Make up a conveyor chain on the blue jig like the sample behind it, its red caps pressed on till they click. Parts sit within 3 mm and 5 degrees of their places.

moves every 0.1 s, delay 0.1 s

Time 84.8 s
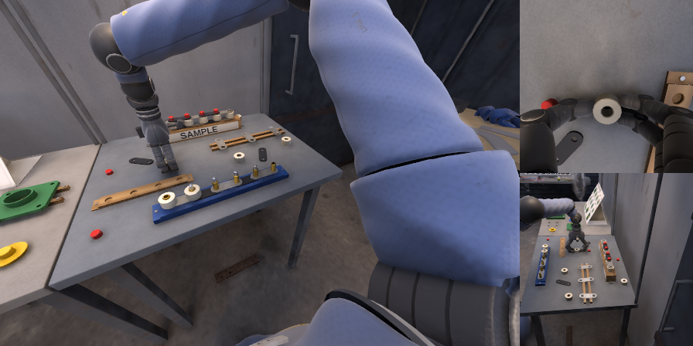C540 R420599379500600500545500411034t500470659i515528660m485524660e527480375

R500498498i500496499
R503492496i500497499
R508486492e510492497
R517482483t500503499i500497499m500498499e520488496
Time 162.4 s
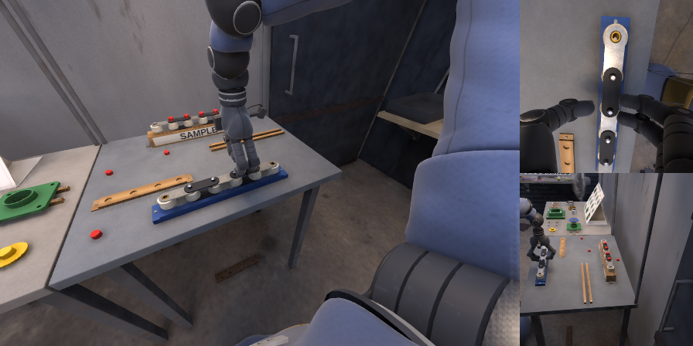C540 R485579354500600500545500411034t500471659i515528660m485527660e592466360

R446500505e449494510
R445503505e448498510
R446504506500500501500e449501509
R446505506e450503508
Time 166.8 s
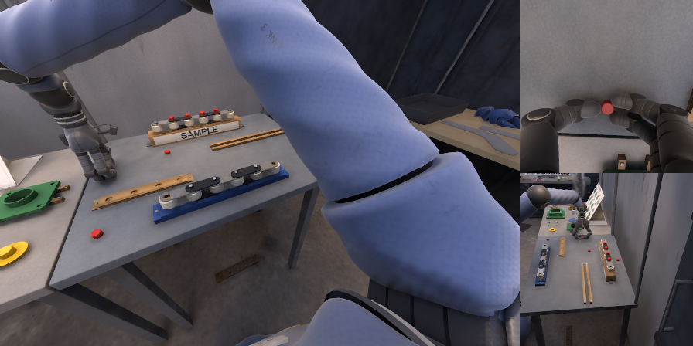C540 R373599368500600500545500411013t500481658i515516659m485516659e482482356

Rt500501500m500499500
hold
hold
Ri500498500
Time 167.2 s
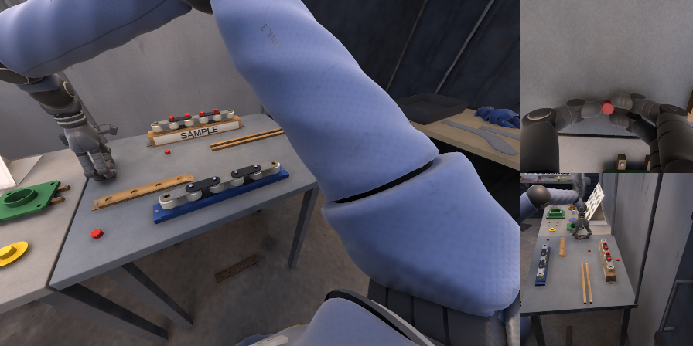C540 R373599368500600500545500411012t500481658i515516659m485515659e482482356

Rt500501500
hold
Rm500499500
Rt500502500
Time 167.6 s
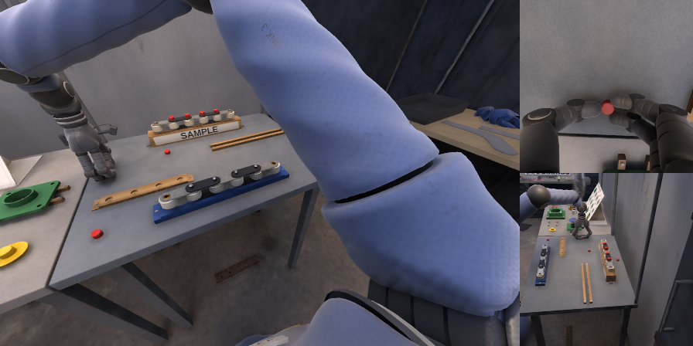C540 R373599368500600500545500411012t500481658i515515659m485515659e482482356

hold
Rt500502499i500498499
Rt500502499m500499499
R500499499i500497499
R500496499m500499500
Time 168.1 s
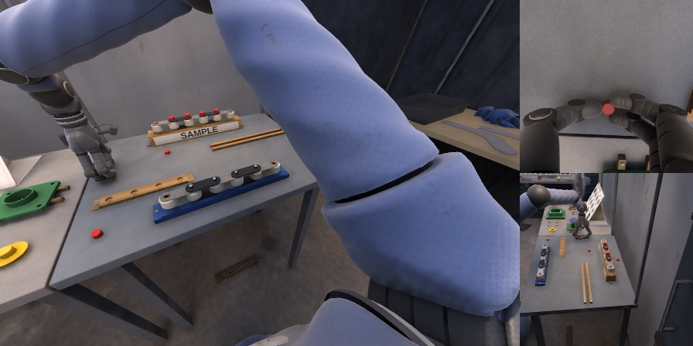C540 R373599368500600500545500411010t500482658i515515659m485514659e482482356

R501493498t500501500i500498500
R508489495
R518486491
R531485486t500502499i500497499m500499500e528484507
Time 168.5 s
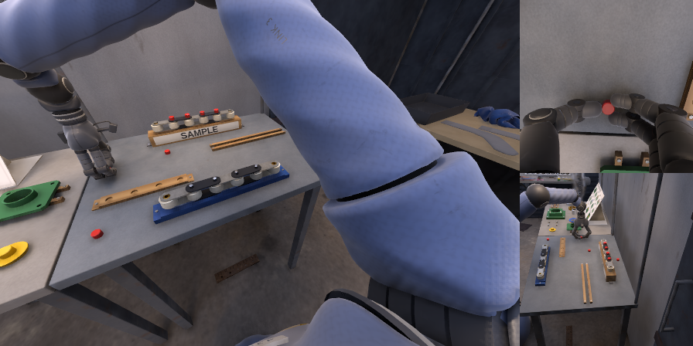C540 R376596367500600500545500411010t500482658i515515660m485514659e484480355

R540485481e536482509
R545485479e541484510
R547487478t500503499i500497499m500498500e542486510
R547487478m500498499
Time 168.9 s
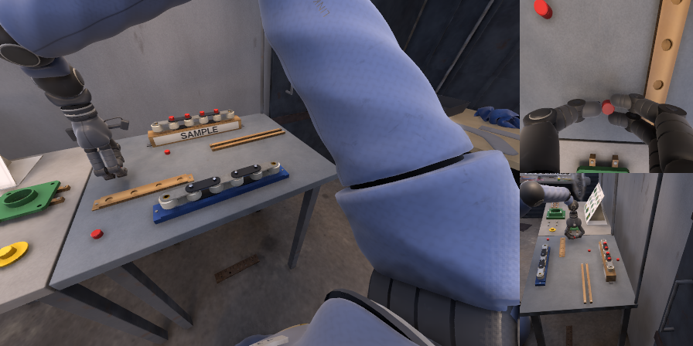C540 R393590359499600500545501411010t500482658i515515660m485514660e499472359

R547487478
R547488478t500503499i500496498m500498499
R547489477
R548489477e541490503
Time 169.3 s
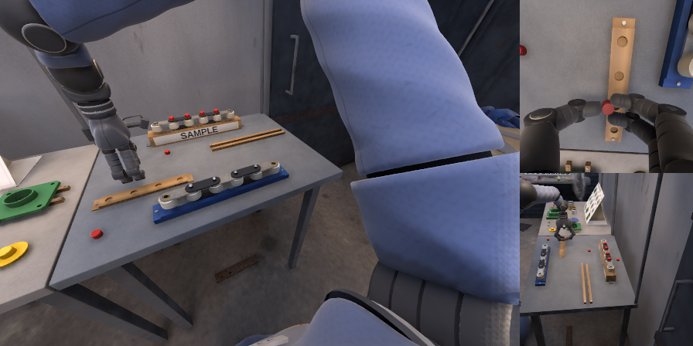C540 R414585350499600500545501411009t500483658i515515660m485513659e519467363

R547489478e541490500
R547489478
R546490478
R543492480
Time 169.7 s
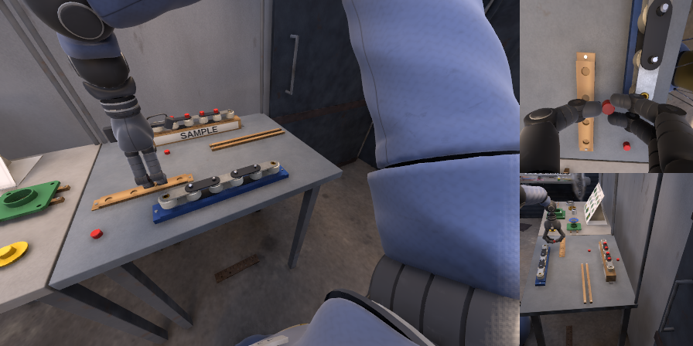C540 R435580341499600500545501411009t500483658i515515660m485513659e538462363

R538494482e534496499
R529496486
R519499490500500499500
R508500494
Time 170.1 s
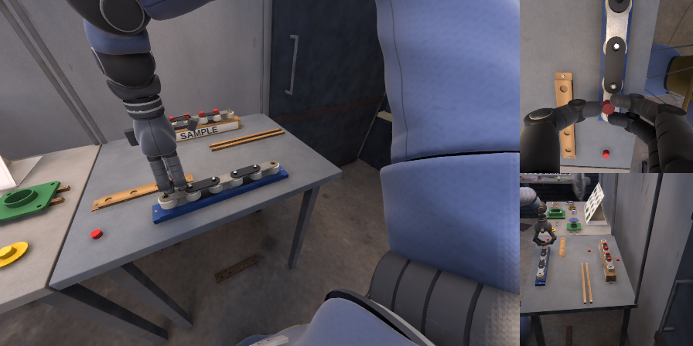C540 R450579334499600500545501411009t500483658i515515660m485513659e552461363

R502499497t500502499i500497499m500499500
hold
hold
R504500501499500499500
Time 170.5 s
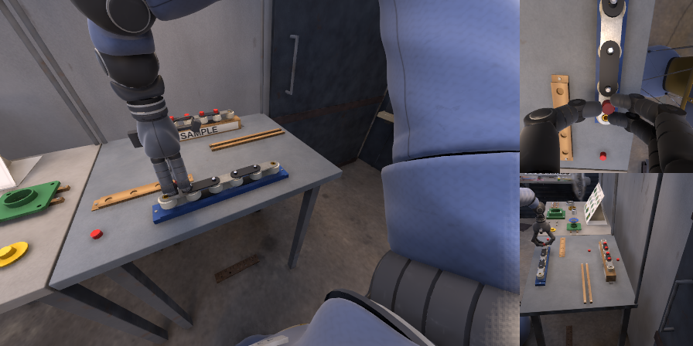C540 R451579333500600500545500411009t500483658i515515660m485513660e554461363

R508501504499500498500
R510502505500500498500
R509502504500500498500
R506504502
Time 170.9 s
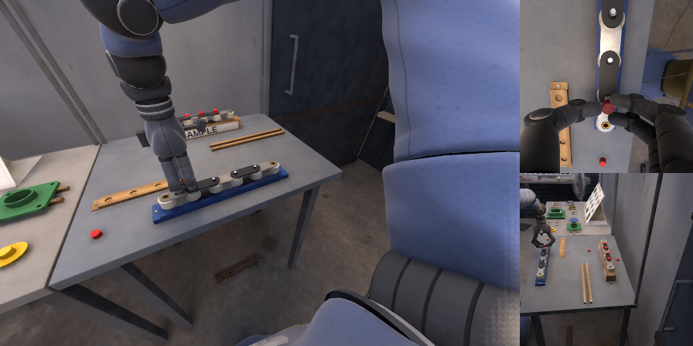C540 R455580335502600499545498411009t500483658i515515660m485513660e556461363

R502506501500500499500
R500506500
R499505499
R500503498
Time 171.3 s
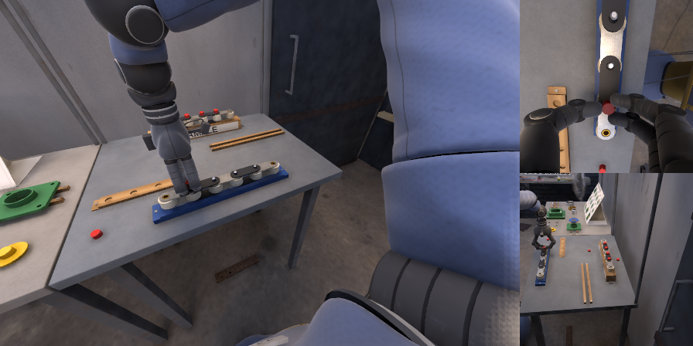C540 R456583336503600499545497411009t500483658i515515660m485513660e556463365

hold
hold
hold
hold
hold
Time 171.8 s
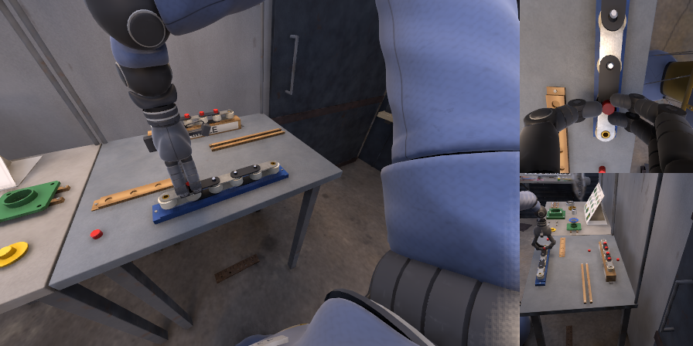C540 R456583336503600499545498411009t500483658i515515660m485513660e556463365

Rt500501500i500498500m500499500
Rt500499500i500501500m500501500
Rt500498500i500502500m500502500
Rt500497500i500503500m500503500
Rt500496500i500504500m500504500
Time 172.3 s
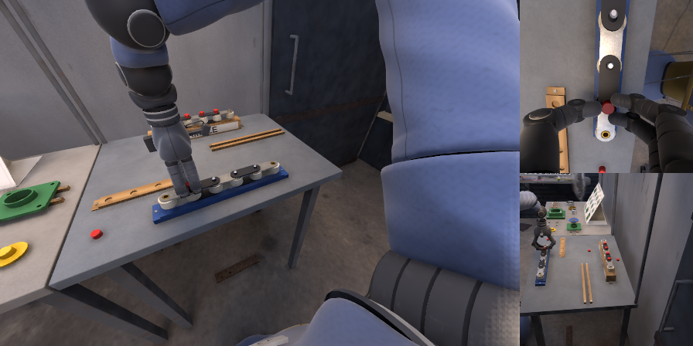C540 R456583336503600499545498411011t500481658i515516661m485514660e556463365

Rt500495500i500505500m500506500
Rt500497500
Rt500499500m500504500
hold
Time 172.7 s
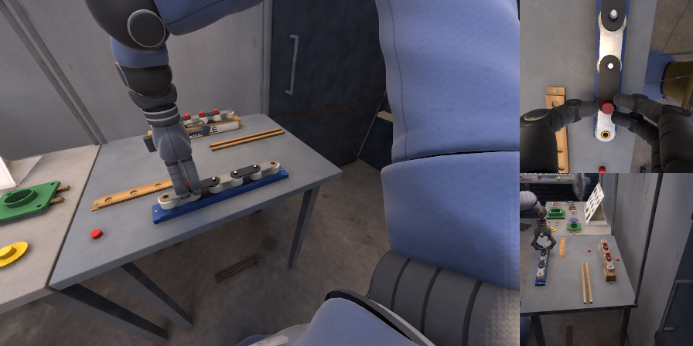C540 R456583336503600499545498411021t500477658i515521661m485519660e556463365

hold
R499496499
R499491499e506496497
R502488495501500501500e510495495
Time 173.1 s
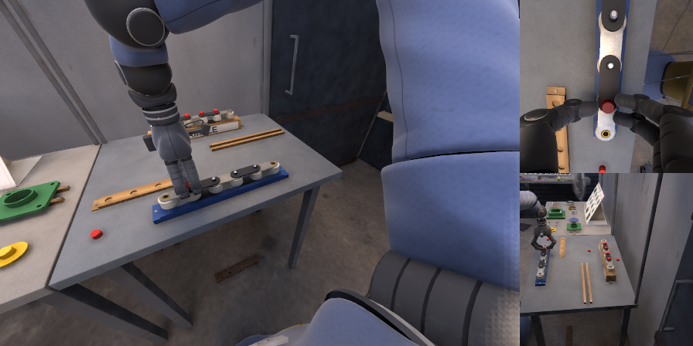C540 R456582336503600499545497411022t500477658i515522661m485521660e556463365

R505489488501500502500e513496496
R506494486501500502500
R505501488
R502507493
